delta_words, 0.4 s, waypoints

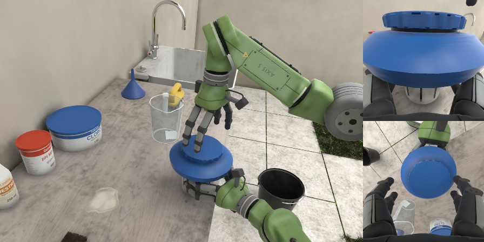R 95 415 596, 0 100 1, -64 0 -76, 123, tips 18 -69 147, 18 69 147, -18 70 147, -18 -69 147. L 89 539 580, -65 6 76, 76 0 65, 85, tips 18 50 146, 18 -51 147, -18 -51 147, -18 50 146. Camera 608, 3 54 84, 100 -6 0

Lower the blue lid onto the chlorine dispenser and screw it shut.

R right 47 up 9 away 86 tipaway 0 close 1t500500500i500500500m500499500r500499500 L left 30 up 5 away 28 tipaway 0 close 15t500456490i500565476m500565476r500438478
